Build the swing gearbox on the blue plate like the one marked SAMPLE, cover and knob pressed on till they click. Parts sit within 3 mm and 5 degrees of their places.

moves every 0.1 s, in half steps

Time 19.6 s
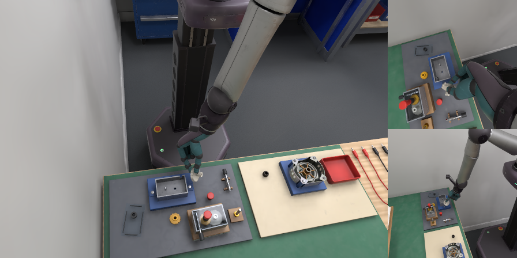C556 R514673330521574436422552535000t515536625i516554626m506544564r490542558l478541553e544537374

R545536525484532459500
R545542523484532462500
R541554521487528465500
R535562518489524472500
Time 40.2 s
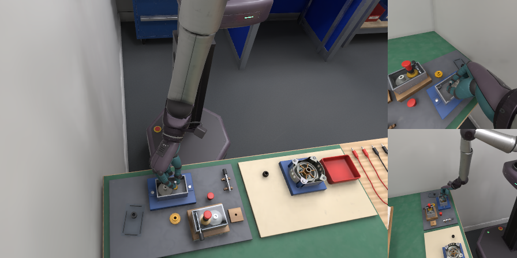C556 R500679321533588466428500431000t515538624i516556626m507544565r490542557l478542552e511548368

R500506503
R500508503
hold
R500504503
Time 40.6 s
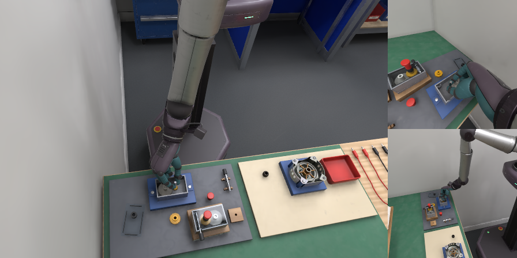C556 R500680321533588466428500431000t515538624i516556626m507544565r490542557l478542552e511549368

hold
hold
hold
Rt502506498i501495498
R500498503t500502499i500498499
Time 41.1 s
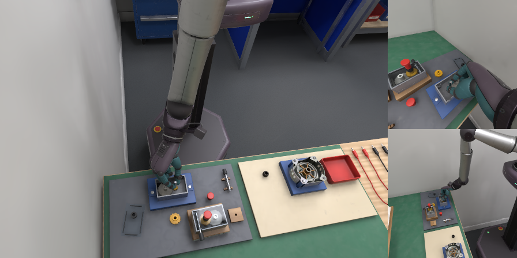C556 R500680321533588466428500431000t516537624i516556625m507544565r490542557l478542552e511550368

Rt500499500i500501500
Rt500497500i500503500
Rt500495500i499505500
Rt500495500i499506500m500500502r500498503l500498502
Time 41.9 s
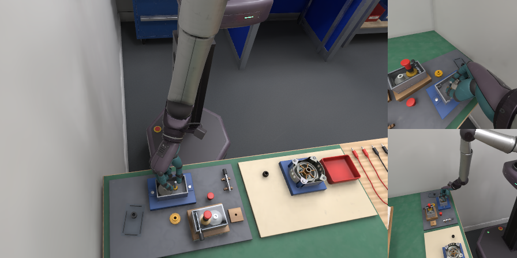C556 R500680321533588466428500431006t515532624i515563625m507543571r490540563l478541556e511549368

R500474503t500495500i500504500m500500502r500500502
R500458503m500500502r500500502
R500448500500498500500m500500502l501500501
R500448486501496501500m500500502
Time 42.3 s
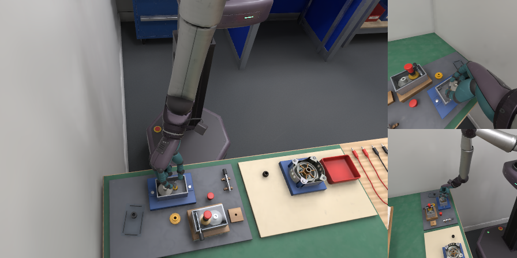C556 R500674321533588466428500430013t515527624i515566625m507544573r490540566l478540558e511545369

R501456467504492504500
R503482438508486508500l500499501
R504508414511480514500
R506538401511476514500
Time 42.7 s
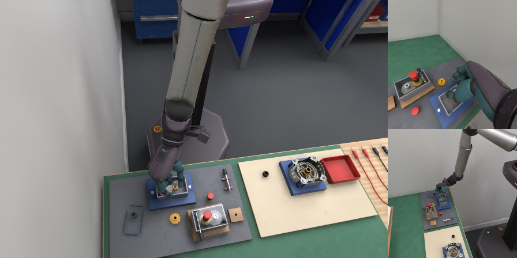C556 R500672312531591472434500425013t515527624i515567625m507543574r490540566l478540559e513541371

R504560405511478514500
R504572428508482511500
R503570452506488508500
R503560475
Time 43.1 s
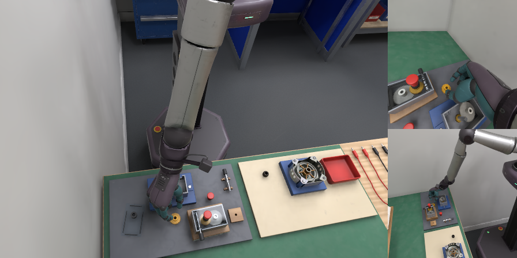C556 R501683300528594480441500419013t515527624i515567625m507543574r490540566l478539559e513553367

R501544487
R501530496
R500518500
R500510503
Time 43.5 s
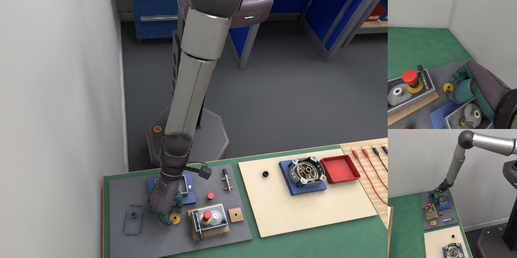C556 R501688299528594480441500419013t515527624i515567625m507543574r490540566l478539559e514559365

hold
hold
hold
R500506500
R500514500
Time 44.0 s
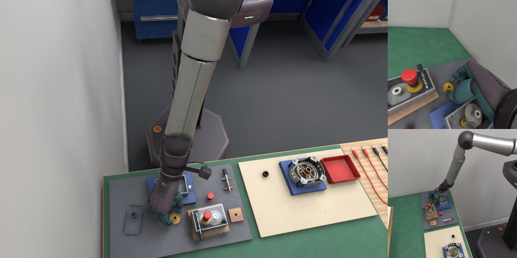C556 R501688299528594480441500419013t515527624i515567625m507543574r490540566l478539559e514560365

R500520500
R500520503t500505500i500495500
R500514503
R499508501t500505500i500495500
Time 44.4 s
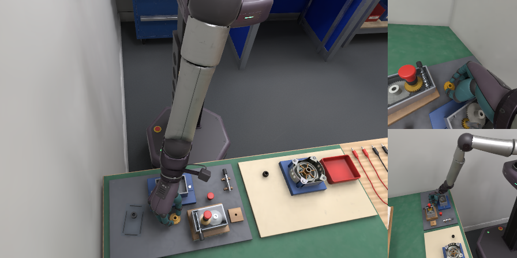C556 R501691299528594480441500419009t515530624i515564626m507543574r490540566l478539559e514562364

Rt500504500i501494500
Rt500504500i501494500
R500504503501500501500t499503500i500494500
Rt499502500
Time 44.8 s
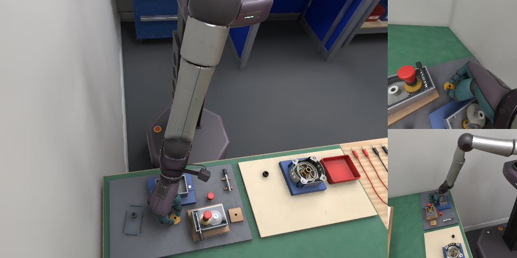C556 R501691299528594480441500419005t515531625i516559626m507543574r490540566l478539559e514563364

Rt500506498i501494498m500500499r500500499
Rt500507498m500500497r500500497l501500498
Rt500509498i501492498
Ri501492498m500500497r500500497l501500497
Rm500500497r500500497
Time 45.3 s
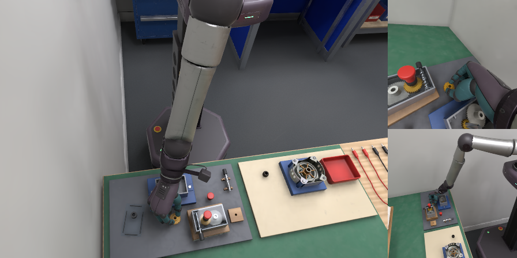C556 R501691299527594480441500419005t515531625i516558626m507543571r490540563l479540557e514563364

hold
R501502504m500500497r500501498l500501498
R501492504
R500476506e508478503
R500446508500502500500
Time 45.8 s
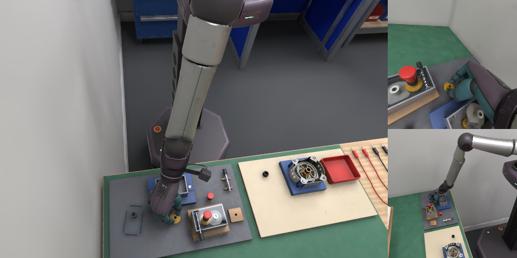C556 R501690299527594480441500419004t515532625i516559626m507544568r490541560l479541554e515562364

R499418516500504500500t500507498i501493498
R500396534500508500500
R499390555500512500500
R497402576500516500500
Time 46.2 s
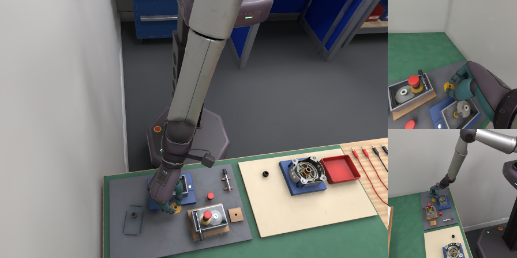C556 R501675304526594479438500422004t515532625i516559626m507544568r490541560l479541554e518548367

R497422591500520500500
R496452592501520499500
R497476582501520499500
R496498561
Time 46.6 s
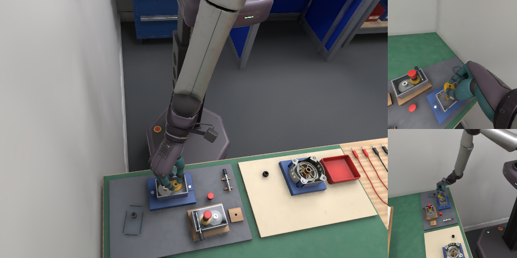C556 R500667317524594476430500429004t515532625i516559626m507544568r490541560l479541554e523537372

R499512538500510500500t500508498i501492497
R499516521t500507498
R500514511500502500500i501492498
hold
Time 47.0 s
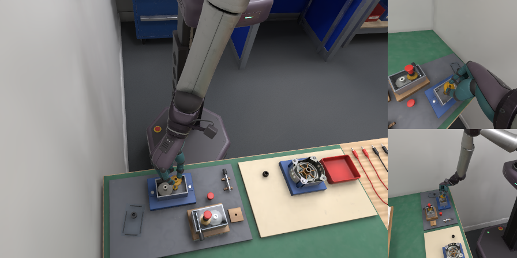C556 R500669321524594476428500431004t515532625i516559626m507544567r490541560l479541554e525538371

hold
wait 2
R500500500
R500504500
R499506501
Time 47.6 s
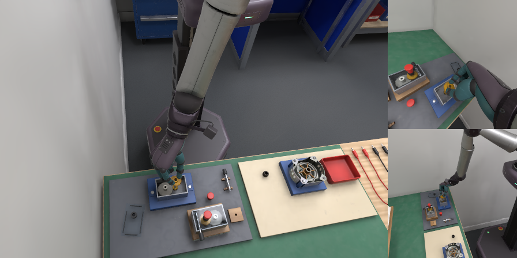C556 R500670321524594476428500431004t515532625i516559627m507544567r490541560l479541554e525538371

R499508501
R499508501
R499508501
R499508501
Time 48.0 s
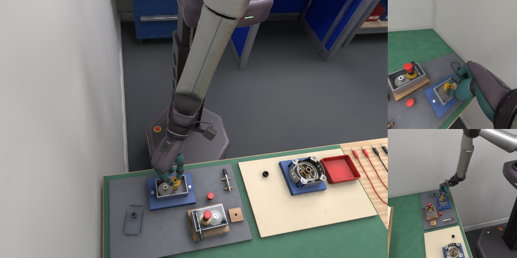C556 R500671320524594476428500431004t515532625i516559627m507544567r490541560l479541554e524540370

R499506501
R500508503
R501510501
R501512501
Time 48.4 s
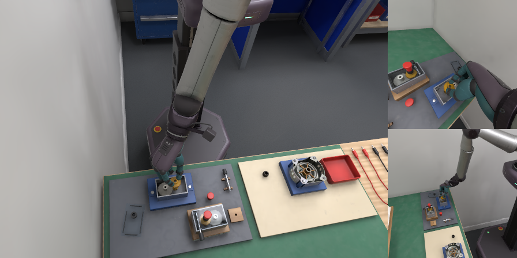C556 R500673321524594476428500431004t515532625i516559627m507544567r490541560l479541554e524541370

R500512500
R499514501
R500514503
R500516503
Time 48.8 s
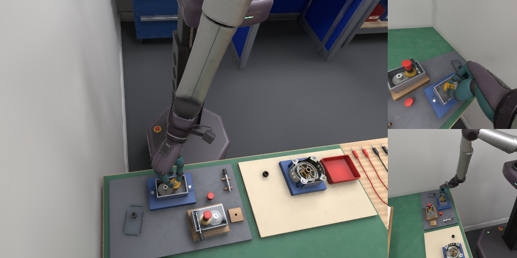C556 R500675320524594476428500431004t515532625i516559627m507544567r490541560l479541554e524543369

R500514503
R500514500
R499514501
R499514501
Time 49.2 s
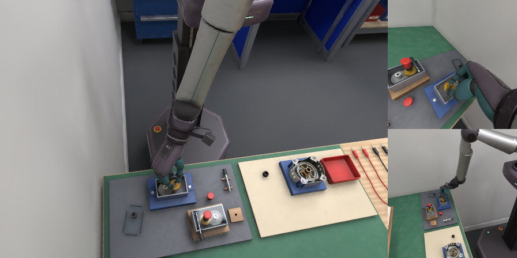C556 R500678320524594476428500431004t515532625i516559627m507544567r490541560l479541554e524545368

R500514503
R501514501
R501514501
R500514503
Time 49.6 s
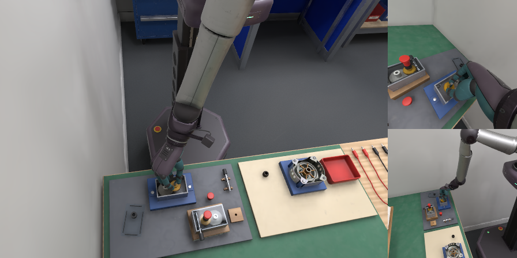C556 R500680320524594476428500431004t515532625i516559627m507544567r490541560l479541554e524547367

R500514503
R499512501
hold
hold
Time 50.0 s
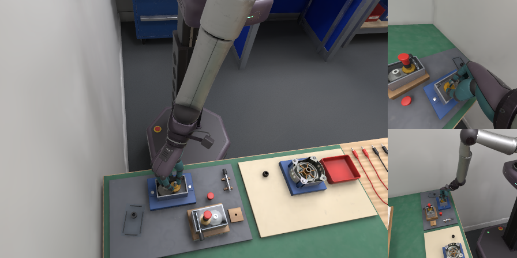C556 R500681320524594476428500431004t515531625i516558627m507544567r490541560l479541554e524549367

R500498503
hold
hold
hold
hold
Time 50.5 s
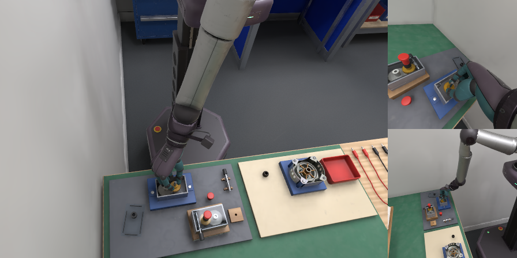C556 R500681320524594476428500431004t515531625i516558627m507544567r490541560l479541554e524549367

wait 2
Rt501507499i501494498m500500501r500500501l500499501
Rt500503499i500499498m500500502r500500502l500500502
Rt501499500i500504499r500500504l500500503
Rt500497499i499506499m500500502r500500505l500500503
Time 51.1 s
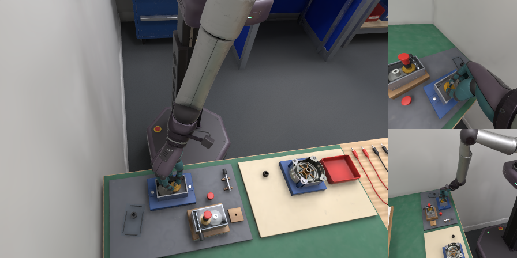C556 R500681320524594476428500431005t515532625i516560626m507544569r490541562l478540556e524549367

Ri499506500m499500502r500499503
R500496500t500498500i499504500m499500502r500500502
Ri500501500m500500502r500500501l500500501
Rm500500502
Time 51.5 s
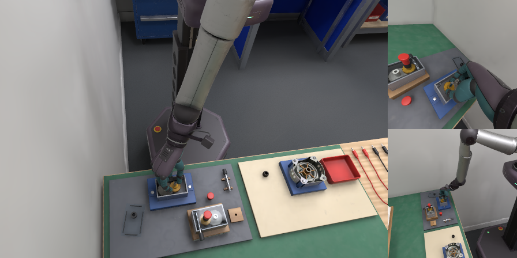C556 R500681320524594476428500431010t515529624i515565625m506544571r490540566l478540558e524549367

R500498503m500500502
Rm500500502l501499501
R500492503
R499480501
R500464500
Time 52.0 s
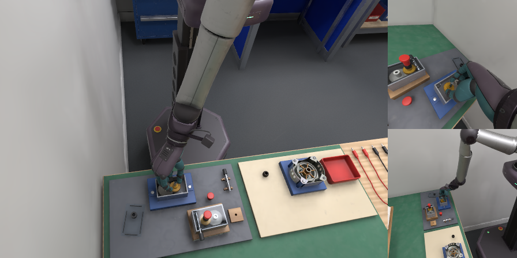C556 R500680320524594476428500431010t515529625i515565625m507543574r490540566l479539560e524548367

R499452501
R504448504500502500500
R510450507499504499500
R530460516499512499500
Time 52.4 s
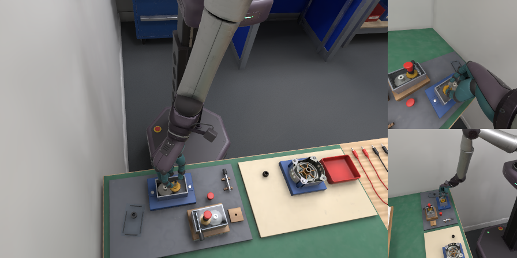C556 R501672321524594475427500431010t515529625i515565625m507543574r490540566l479539560e525541370

R555474527496522499500
R583490538494534497500
R606504547492542497500
R619518554490548496500
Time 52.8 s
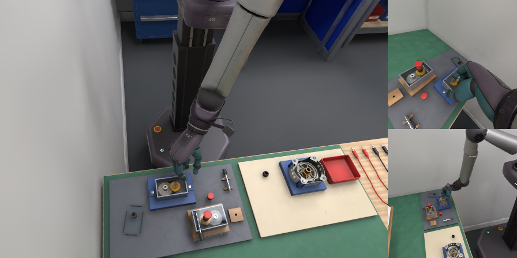C556 R513670326521593469417500445010t515529625i515565625m507543574r490540566l479539560e540539372

R626530558490550496500
R626540558490550496500
R620548555490548496500
R605554548492544497500
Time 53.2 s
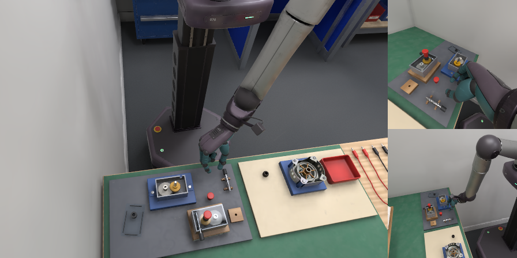C556 R530675332514591460406499465010t515529625i515565625m507543574r490540566l479539560e568546380

R583560538494536497500
R557556528496526499500
R533550518
R513538510499508499500
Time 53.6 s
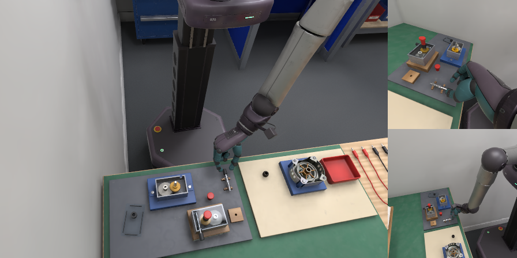C556 R541685337508589455402499482010t515529625i515565625m507543574r490540566l479539560e578555384

R504526504
hold
R499506501
hold
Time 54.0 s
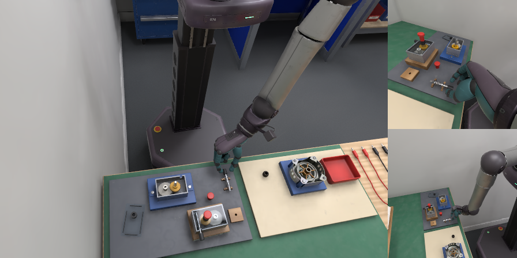C556 R542687338508589455402500483010t515529625i515565625m507543574r490540566l479539560e579558384

hold
hold
R497508503
R497516503500498500500
R497522503
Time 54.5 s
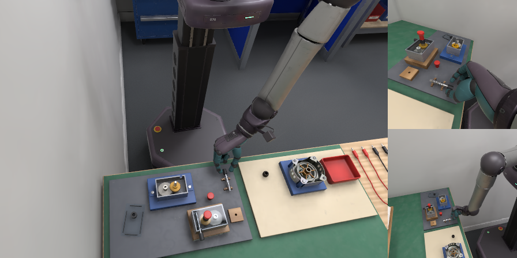C556 R542689338508589455402500482010t515529625i515565625m507543574r490540566l479539560e579559384

R497522503t500506500i500495500
R499516501
R499510501i500495500
R497504500t500505500i501494500
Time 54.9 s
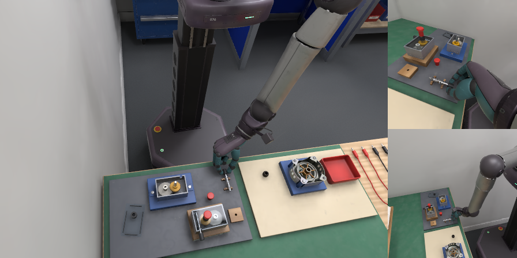C556 R542692338508589455402500482003t515534625i515560626m507543574r490540566l479539560e579562383

Rt500505500
Rt500503499i500497499
Rt501507497i501493497m500500498r500500498l500500498
Rt502511495i502489495m500500497r500500497
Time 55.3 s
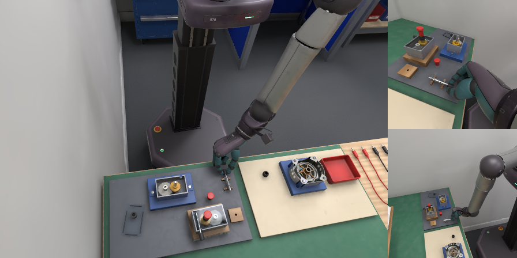C556 R542692338508589455402500482001t515535624i516559625m507544573r490540565l479539559e579562383

Rt501512496l501500497
Rm500500497r500500497
Rm500500497r500500497l501501497
Rm500500497r500500497
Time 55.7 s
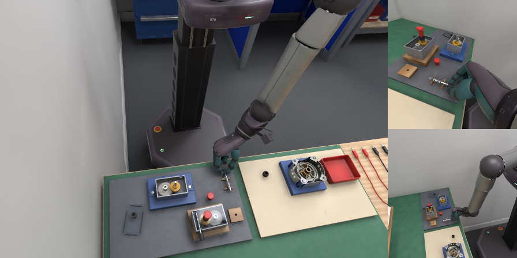C556 R542692338508589455402500482001t515535624i516558625m507544570r490540562l479539556e579562383

Rm500500497r500500497l500500498
R499498501m500500497r500500497l500500498
R499488501
R496476501m500500497r500501497l500501498
R482462499e497468506
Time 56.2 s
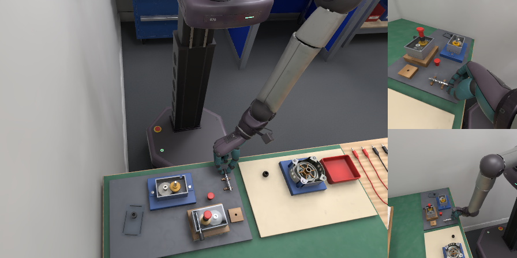C556 R542691338508589455402500482001t515536624i516558625m507544566r491540558l479540553e579561383

R462454496e490462501
R432450491503502500500t502511497m500501498r499501499l500501499e476460493
R407446489
R387448486503502500500
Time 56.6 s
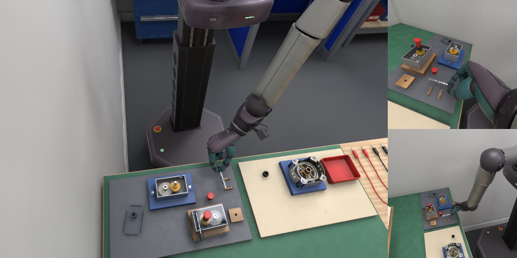C556 R534684336508589456402500482001t515535624i516558625m507545563r490541557l478541551e576555383

R376452486504502501500r500501499
R376460486
R383468487503502500500
R398480489503502500500
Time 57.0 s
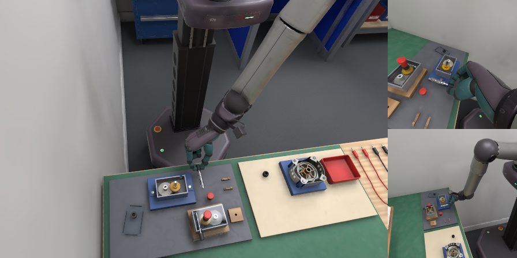C556 R516677334507590458401500483001t515535624i516558625m507545563r490542556l478542551e566549377

R418490491
R443502494
R466512497
R483514500
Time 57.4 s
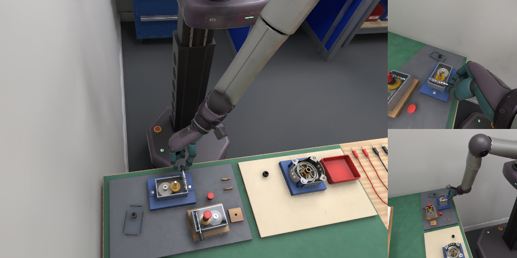C556 R505677333507591459401500483001t515535624i516558625m507545563r490542556l478542551e557549373

R493512501
R496508501t503512496r500501500
hold
hold
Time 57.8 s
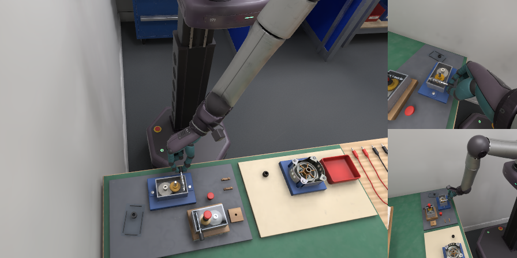C556 R504678332507591458401500483001t515536624i516558625m507545563r490543556l478542551e556551372

hold
hold
hold
R499502501500498500500
R500506503
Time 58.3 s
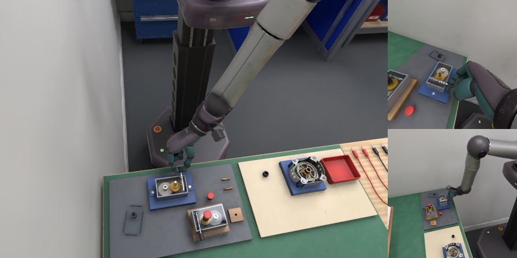C556 R504679332507591459401500483001t516536624i516558625m507545563r490543556l478542551e556551372

R500508503
R499508501
R499506501
R499506501
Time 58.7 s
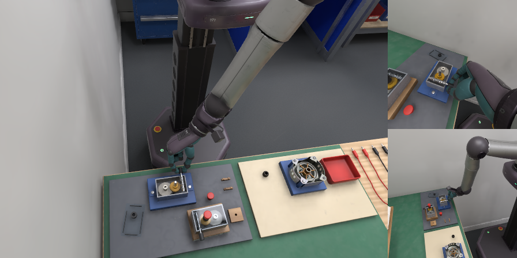C556 R504680332507591459402500483001t516536624i516558625m507545563r490543556l478542551e555552372

R499506501
R499508501
R499510501
R499512501
